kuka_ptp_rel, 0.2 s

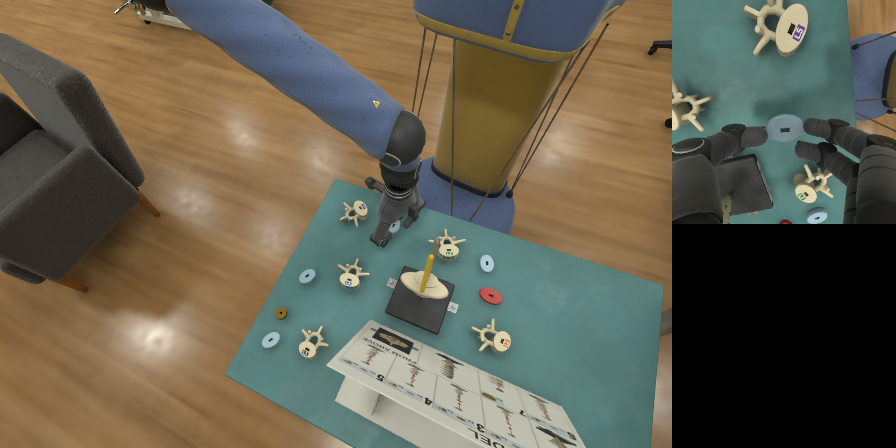R joints 93 13 -125 117 -57 -12 17, 540 11 53, 0 0 -100, -99 14 0, 36, tips 0 -31 159, 15 31 161, -15 24 159. Torso joints 752. Base. Camera 927 216 871, -34 -36 -87, -57 81 -11

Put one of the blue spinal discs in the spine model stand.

PTP_REL {A1 0.69, A2 0.20, A3 0.55, A4 0.66, A5 -0.49, A6 0.54, A7 0.72}
GRIP(21.4)
